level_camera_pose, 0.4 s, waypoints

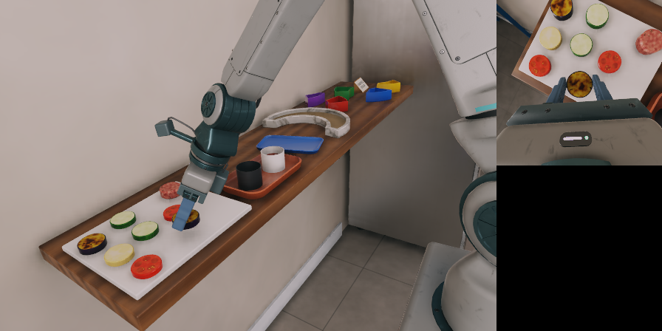R -156 354 565, -49 87 4, 9 0 100, 50. Camera 414, -4 43 90, 100 10 0
R461589391451587504509500600050

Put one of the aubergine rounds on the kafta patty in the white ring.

R485582424454587519538500593050
